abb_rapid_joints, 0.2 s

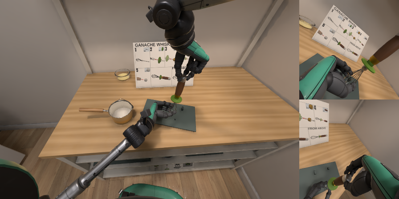R joints 135 17 -114 100 99 -96 126, 460 -53 296, -3 3 -100, 59 -81 -4, 15, tips 12 30 124, 24 60 126, 6 61 125, -10 43 56, -22 42 51. L joints 0 21 -35 121 -13 -29 108, 454 -37 119, 38 -89 -25, -92 -40 0, 21, tips 15 -27 124, 21 -62 126, 4 -64 126, -12 -58 122, -28 -59 109. Torso joints 284. Base. Head 9 41. Camera 119 13 520, 69 11 -72, 15 -99 -1
T_ROB_R: MoveAbsJ [134.6,16.6,-113.8,100.0,98.8,-96.5,126.1], vmax, fine, tool0;
T_ROB_R: g_MoveTo 14.9;
T_ROB_R: Set_thumb [12.2,30.4,123.8];
T_ROB_R: Set_index [24.2,59.7,125.7];
T_ROB_R: Set_middle [6.0,60.9,124.8];
T_ROB_R: Set_ring [-10.2,43.1,55.5];
T_ROB_R: Set_little [-21.8,41.8,50.7];
T_ROB_L: MoveAbsJ [-0.3,20.6,-35.3,120.6,-13.2,-28.7,108.2], vmax, fine, tool0;
T_ROB_L: g_MoveTo 20.7;
T_ROB_L: Set_thumb [15.0,-27.2,123.9];
T_ROB_L: Set_index [21.0,-61.7,125.7];
T_ROB_L: Set_middle [3.7,-64.0,125.8];
T_ROB_L: Set_ring [-12.3,-57.6,121.5];
T_ROB_L: Set_little [-28.0,-58.6,109.0];
Set_torso [284.3];
Set_base [0.0,0.0,0.0];
Set_head [8.6,41.3];

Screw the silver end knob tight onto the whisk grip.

T_ROB_R: MoveAbsJ [133.5,12.2,-115.2,93.3,104.8,-102.0,135.9], vmax, fine, tool0;
T_ROB_R: g_MoveTo 0.0;
T_ROB_R: Set_thumb [22.1,58.2,112.9];
T_ROB_R: Set_index [20.7,43.5,119.3];
T_ROB_R: Set_middle [5.6,48.7,119.2];
T_ROB_R: Set_ring [-10.3,43.3,55.1];
T_ROB_R: Set_little [-21.3,41.5,51.0];
T_ROB_L: MoveAbsJ [-0.6,20.2,-35.3,120.5,-13.7,-28.7,108.2], vmax, fine, tool0;
T_ROB_L: g_MoveTo 5.4;
T_ROB_L: Set_thumb [16.9,-52.7,115.1];
T_ROB_L: Set_index [19.8,-49.4,121.5];
T_ROB_L: Set_middle [4.4,-49.3,117.6];
T_ROB_L: Set_ring [-12.7,-56.9,121.6];
T_ROB_L: Set_little [-27.9,-58.6,109.0];
Set_torso [285.7];
